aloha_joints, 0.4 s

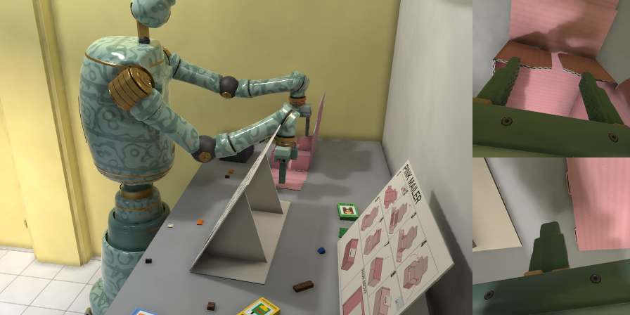R joints 45 -15 4 80 49 -164 86, 538 -188 847, -5 -14 -99, 28 95 -15, 0. L joints 71 9 -37 50 81 -125 -42, 640 181 882, 3 -1 -100, 96 -28 3, 71. Torso joints 299. Base. Camera 368 -1506 1495, 1 92 -39, 100 -2 -1
[1.237, 0.150, -0.641, 0.864, 1.405, -2.174, -0.727, 0.65, 0.789, -0.268, 0.068, 1.397, 0.856, -2.867, 1.493, 0.00, 0.299, 0.000, 0.000, 0.000]

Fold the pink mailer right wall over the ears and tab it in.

[1.212, 0.161, -0.645, 0.881, 1.385, -2.138, -0.742, 0.65, 0.772, -0.233, 0.028, 1.379, 0.866, -2.794, 1.484, 0.00, 0.298, 0.000, 0.000, 0.000]
